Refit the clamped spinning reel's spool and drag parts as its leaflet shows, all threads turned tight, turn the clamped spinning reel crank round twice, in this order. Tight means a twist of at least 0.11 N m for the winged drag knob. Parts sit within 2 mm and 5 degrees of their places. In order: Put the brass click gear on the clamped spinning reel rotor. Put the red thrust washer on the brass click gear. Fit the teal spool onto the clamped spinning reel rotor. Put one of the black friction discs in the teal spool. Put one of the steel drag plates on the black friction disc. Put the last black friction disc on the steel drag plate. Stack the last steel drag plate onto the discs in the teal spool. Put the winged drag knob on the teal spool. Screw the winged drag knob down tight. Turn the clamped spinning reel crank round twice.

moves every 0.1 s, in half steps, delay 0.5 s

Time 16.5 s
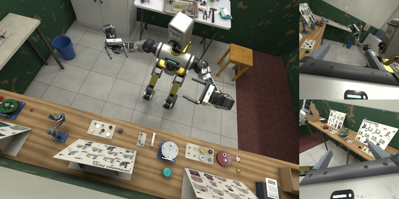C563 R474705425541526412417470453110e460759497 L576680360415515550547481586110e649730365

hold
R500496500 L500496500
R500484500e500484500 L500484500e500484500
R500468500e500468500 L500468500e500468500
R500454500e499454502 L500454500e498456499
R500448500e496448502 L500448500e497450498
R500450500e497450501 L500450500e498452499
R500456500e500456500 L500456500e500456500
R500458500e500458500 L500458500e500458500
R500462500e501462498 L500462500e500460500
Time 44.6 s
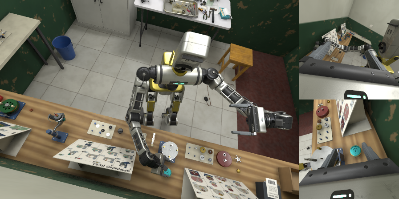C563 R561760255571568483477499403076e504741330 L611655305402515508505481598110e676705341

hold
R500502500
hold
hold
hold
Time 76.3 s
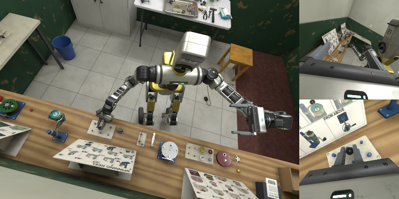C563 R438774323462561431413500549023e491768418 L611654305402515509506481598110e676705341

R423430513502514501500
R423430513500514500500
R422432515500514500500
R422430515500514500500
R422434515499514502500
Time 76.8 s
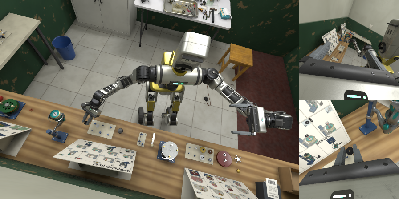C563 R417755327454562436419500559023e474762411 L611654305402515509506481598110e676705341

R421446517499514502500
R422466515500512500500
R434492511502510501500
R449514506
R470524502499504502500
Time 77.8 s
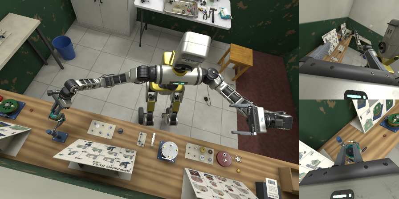C563 R379733333441562448433500575023e453744401 L611654305402515509506481598110e676705341

hold
R500502500
hold
R500504500
R500506500
R500510500
R500512500
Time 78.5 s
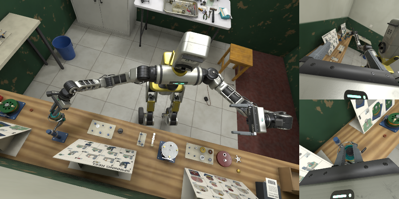C563 R378735333441561448434500575023e454744401 L611654305402515509506481598110e676705341

R500508500
hold
hold
R500500500500500500510
hold
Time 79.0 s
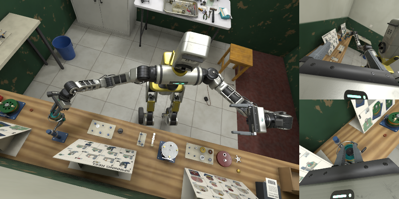C563 R378737333441561448434500575023e455745401 L611654305402515509506481598110e676705341

hold
hold
hold
hold
R516486508500498500500
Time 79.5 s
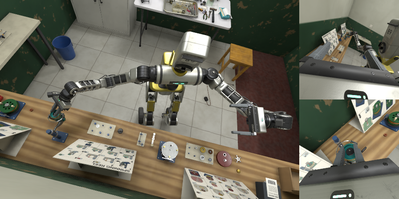C563 R378737333441561448434500575033e455746401 L611654305402515509506481598110e676705341

R537472512500494500500
R566474497500484500500
R590488474500474500500
R604502459500466500500e521526504
R608508452500462500500
R607510449498462499500
R607510449498462499500
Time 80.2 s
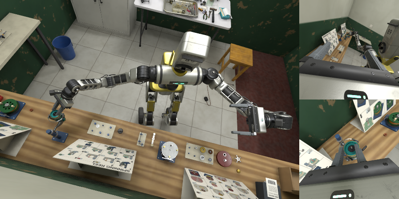C563 R386733334444561444430500571033e456747403 L611654305402515509506481598110e676705341

R607510449500462500500
R608508448500460500500
R609510450498460499500
R610510453498462499500
R610508453498462499500
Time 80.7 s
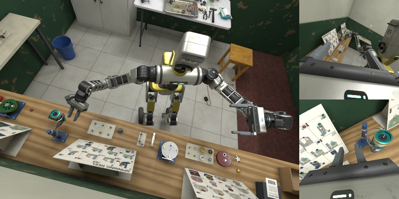C563 R414734322464561429411500545033e461753404 L611654305402516509506481598110e676705341

R608508452500462500500
R604508454500464500500
R598508457498466499500
R583506465498470499500
R566504473500476500500e498500477
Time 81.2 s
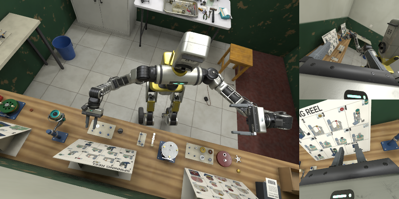C563 R443737310491560421401500512033e463755402 L611654305402516509506481598110e676705341

R545502481500484500500e498500480
R528502489498490499500
R513502494498494499500
hold
hold
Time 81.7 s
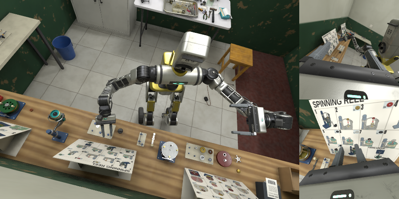C563 R467739300513560421401500483033e461754397 L611654305402516509506481598110e676705341

hold
B499500502
B499500509
B500500520
B500500531
R503500499 B500500541
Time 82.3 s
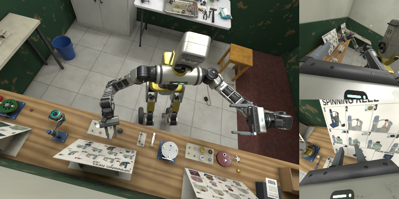C563 R471739298518559422402500478033e461754395 L611654305402515509506481598110e676705341

L502500501 B500500550
B500500558
R501500498 L502500501 B500500565
L502500501 B500500571
L502500501 B500500576
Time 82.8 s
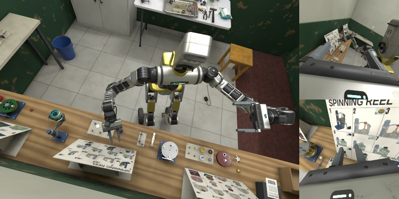C563 R481739290524559423405500470033e462754386 L620654309401516500497481598110e681705351

B500500579
B500500581
R502500501 B500500581
B500500579
R500500500 B500500576
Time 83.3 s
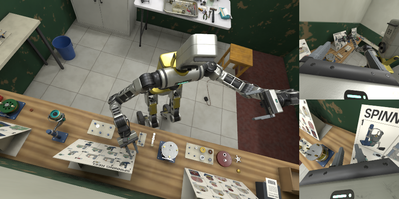C563 R513739272542560432415500448033e471754360 L643655325404515476473481594110e692705380

B500500573
B500500568
B500500561
B500500552
L498500499 B500500544
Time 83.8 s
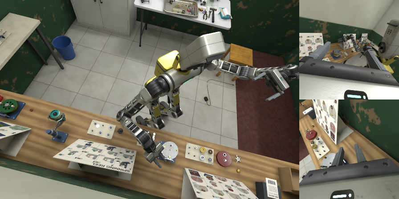C563 R555739261560560447434500425033e489754333 L664655350416515449446481582110e694705417

R498500499 B500500534
B500500524
R497500501 L499500497 B500500513
R496500500 B498500504
B492500500
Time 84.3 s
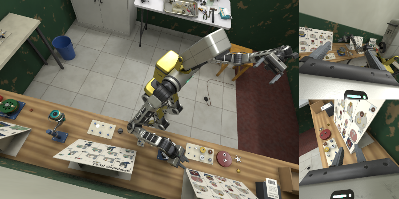C563 R587739261570560461452500412033e507754318 L674654372429515432430481569110e689705443

B483500500
B472500500
R499498502 B463500500
B454500500
B447500500
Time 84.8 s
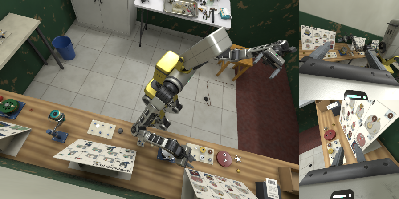C563 R592739263572560465456500410033e510754316 L675655376432515428427481566110e687705449

B441500500
B437500500
B433500500
B431500500
B431500501
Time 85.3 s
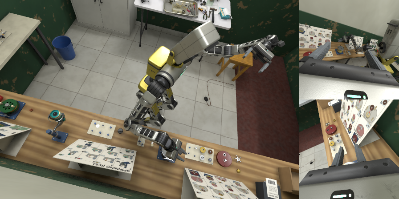C563 R576739275572560465456500410033e493754328 L658655389432515429427481566110e670705462

B432500501
B434500500
B437500499
B442500500
B449500500
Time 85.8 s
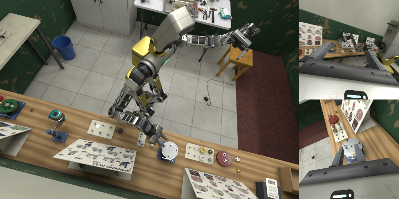C563 R547739297572559465456500410033e465754350 L629654411432515428427481566110e641705484

B457500500
B465500500
B474500500
B484500500
B493500499
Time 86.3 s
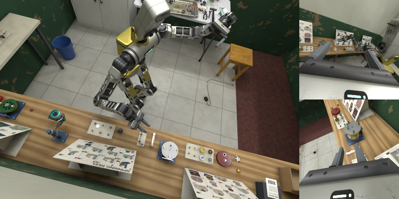C563 R521739317572559465456500410033e439754369 L603654431432515428427481565110e615705503

B499500494
B501500483
B500500471
R498500499 L498500496 B500500459
R497500501 B500500448
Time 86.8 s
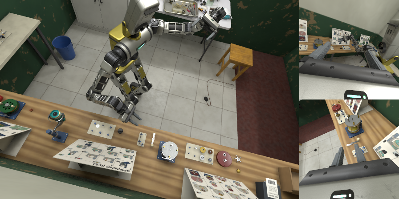C563 R511739324572559465456500410033e429754377 L593654438432515428427481566110e605705511

B500500438
R497500501 B499500432
B499500427
B500500423
B500500421
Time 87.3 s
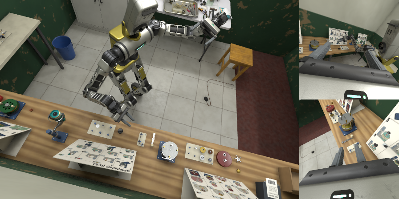C563 R494739322567559456445500416033e418754385 L589655425424515437435481574110e610705496

B500500423
B500500426
B500500431
B500500437
B500500446
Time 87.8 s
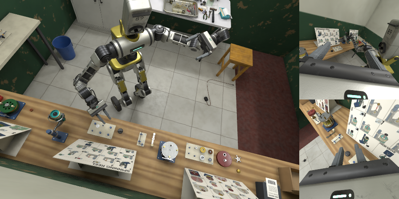C563 R453739326553559440425500434033e398754407 L573655399409515460458481589110e612705461

B500500456
R501500498 B500500467
L502500501 B500500479
R501500498
R503500499 L503500502
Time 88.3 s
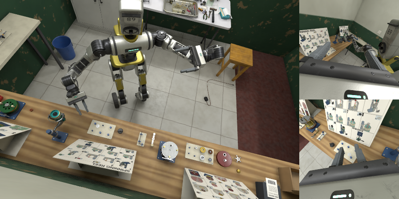C563 R419739339537559428411500455033e385754431 L553655380403516484481481596110e607705431

R503500499
hold
hold
R510518495500496500506
R525540487500492500500
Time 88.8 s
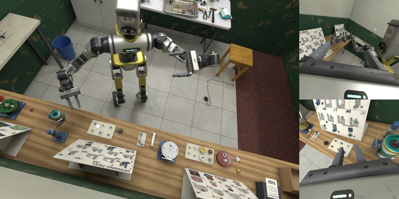C563 R410739344532559426408500461033e383754438 L547655376402515490488481597110e604705423

R536562480500490500500
R545576477500488500500
R551584475500486500500
R552586474500484500500
R552586474500484500500
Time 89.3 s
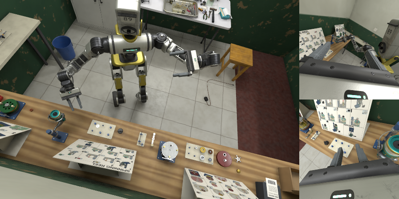C563 R413743342534560427409500458039e384755438 L547655376402515490487481597110e604705423

R552586474500484500500
R549582474500484500500e533522485
R543576477500486500500
R534562479
R523550482498496499500
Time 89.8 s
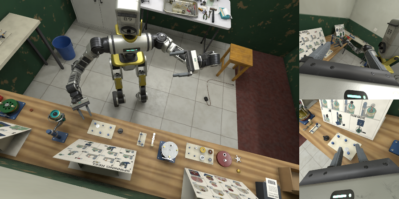C563 R426765336543560432415501447039e390761438 L547655376402516490487481597110e604705423

R512536489
R503524495
R501510498
hold
R500504500502500501500
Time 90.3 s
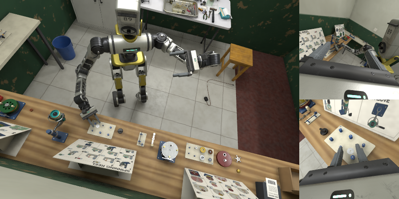C563 R437784330550559437421501439039e398765434 L547655376402515490487481597110e604705423

hold
hold
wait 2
R500504500500500500482
hold
hold
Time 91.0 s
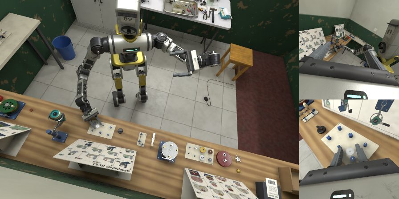C563 R437787329550559436421500438039e398765434 L547655376402515490487481597110e604705423

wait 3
R500498500
R500488500
R500478500
R500472500
R500478500
hold
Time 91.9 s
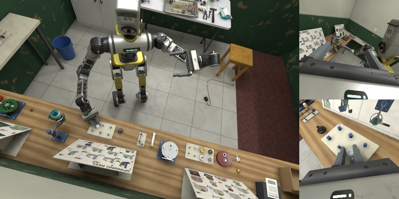C563 R437787329550559437421500438023e398765434 L547655376402515490487481597110e604705423

R500498500
hold
hold
hold
hold
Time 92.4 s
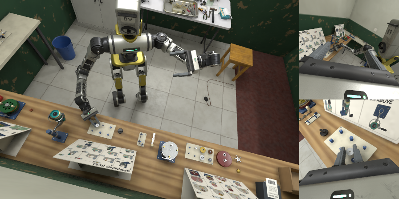C563 R437782329550559437421500438023e397765433 L547655376402515490487481597110e604705423

R501500498
hold
R501500498
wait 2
R486482503500506500500
R470460507500512500500
R453440511500518500500
R442426513500522500500e482490510
R437418514500524500500
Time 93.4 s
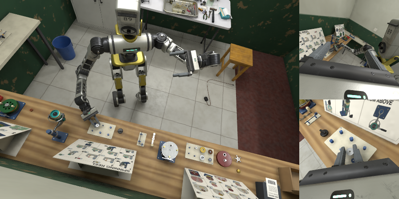C563 R437782329550559437421500438023e397765433 L547655376402515490488481597110e604705423

R434416515500526500500
R434416515502526501500
R433416517502526501500
R431416516500526500500
R428420516500528500500
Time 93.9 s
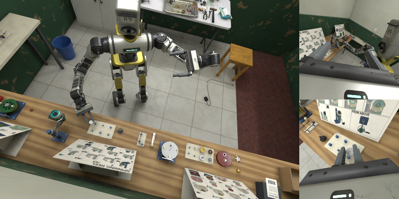C563 R425765332538559429412500452023e393762436 L547655376402515490488481597110e604705423

R423428518500532500500
R419438520500534500500
R421454521500532500500
R423468520500530500500
R436484516500528500500e499500502
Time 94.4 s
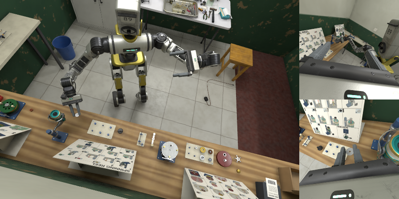C563 R406743336520560422403500476023e385756434 L547655376402515490488481597110e604705423

R451492514500522500500e502502501
R468496510500514500500e501502503
R478500505502510501500e501500503
R490502501e502500501
hold
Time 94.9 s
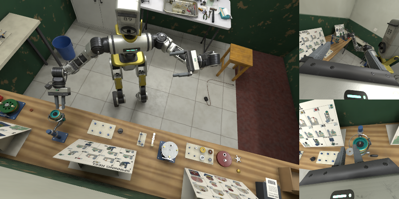C563 R386731341497559420400501504023e382752434 L547655376402515490488481597110e604705423

R500500500
hold
hold
hold
hold
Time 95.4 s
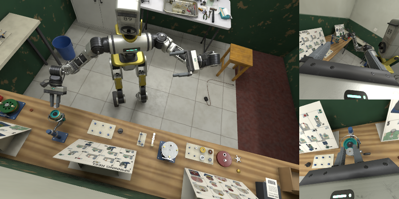C563 R381731342490560421401500512023e382752434 L547655376402515490488481597110e604705423

R497502482
R495504464
R493508455
R493512458
R495514471
R498514485
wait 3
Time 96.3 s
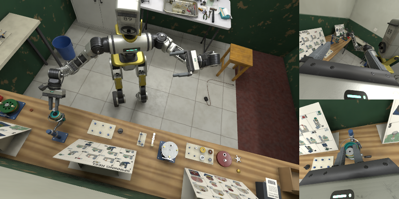C563 R380732335491560421401500512023e381750430 L547655376402515490487481597110e604705423

hold
hold
R499502502
hold
R499504502
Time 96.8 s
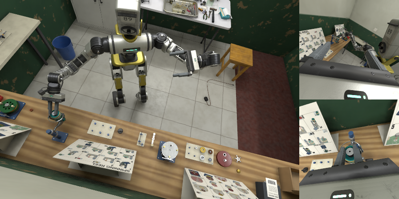C563 R379735332490560420401500512023e381750429 L547655376402515490487481597110e604705423

R500504500
R500510500
R500514500
hold
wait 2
R500500500500500500510
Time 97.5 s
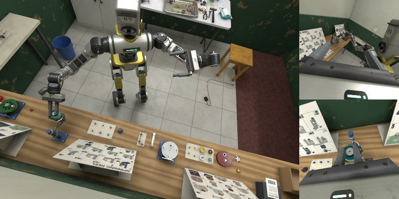C563 R379736332490560420401500512023e382751430 L547655376402515490488481597110e604705423

hold
hold
hold
hold
hold
R505486515
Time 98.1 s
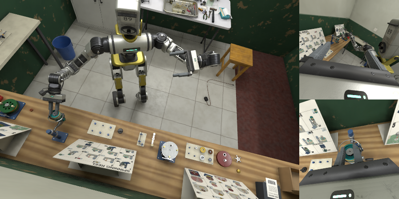C563 R379737332491560420401500512033e382751431 L547655376402515490488481597110e604705423

R516472531500498500525
R547472539497492501500
R576482536498488499500
R596504525500484500500
R603524508500480500500
R602540491498478499500
R597550481498476499500
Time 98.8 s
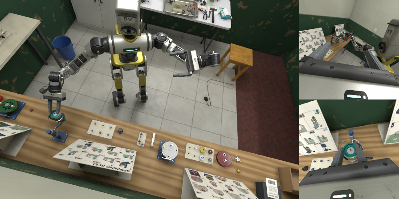C563 R382733337491559420401500511059e382752432 L547655376402515490488481597110e604705423

R593554476500476500500
R593554476500478500500
R593556476498478499500
R592556478498478499500
R592556478500478500500
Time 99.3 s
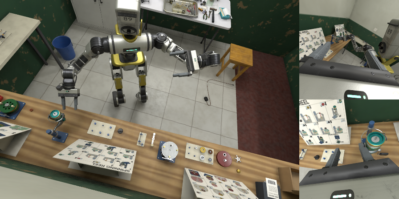C563 R407738340505559419400500494058e386756433 L547655376402516490487481597110e604705423

R593554476500476500500e537524478
R593556476498476499500
R592556478498478499500
R592554478500478500500
R592554478500478500500
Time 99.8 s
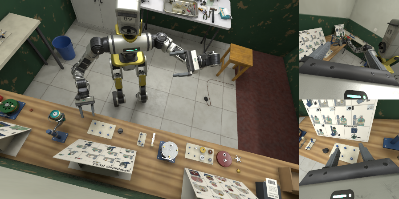C563 R432753334521558422403500474058e393761430 L547655376402516490487481597110e604705423

R587554479498478499500
R581550480498480499500
R569542484500484500500
R555532487500486500500
R537522490500490500500
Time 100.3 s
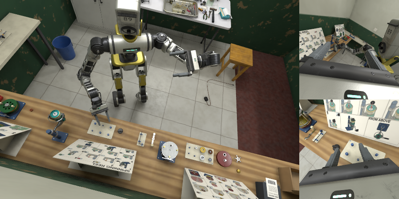C563 R457768328537558428411500454058e404766423 L547654376402516490487481597110e604705423

R522514495
R509506496500498500500
R503504499
hold
hold
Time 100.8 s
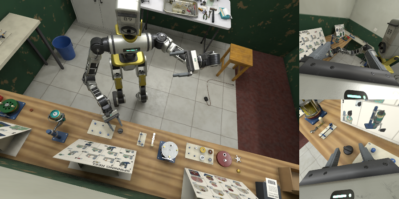C563 R476779323548558434419500441058e412767417 L547655376402516490487481597110e604705423

hold
hold
hold
R503518492
R506536487
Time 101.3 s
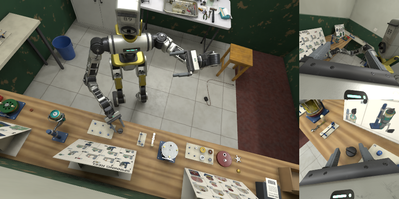C563 R478780323549558435420500440058e413767417 L547655376402515490487481597110e604705423

R505536489
R502526497
R500514500
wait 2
R499500502500500500473
hold
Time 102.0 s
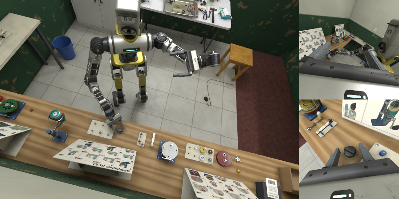C563 R479787321549558435420500440058e414768417 L547655376402515490487481597110e604705423

R498500499
hold
R500498500
R500490500
R500480500
R500474500
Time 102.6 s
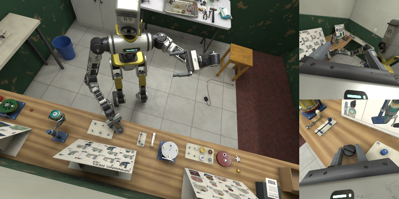C563 R479788321549558435420500440035e414768417 L547655376402515490487481597110e604705423

R500474500
R500484500
hold
hold
R480486502500504500500
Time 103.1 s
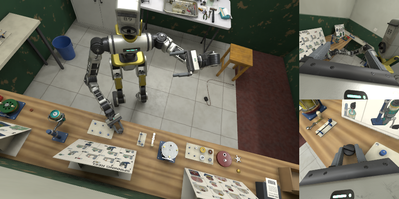C563 R479785321549558435420500440035e414767417 L547655376402515490488481597110e604705423

R455470505500510500500
R428454509500516500500
R413446511500520500500
R405438511500522500500
R403438512500524500500
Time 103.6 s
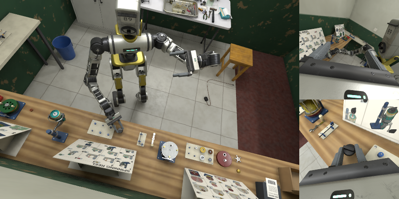C563 R479782321549558435420500440035e413767416 L547655376402515490487481597110e604705423

R402438514500524500500
R402436514500524500500e464484515
R400436513500524500500
R400438513500524500500
R403436512500522500500
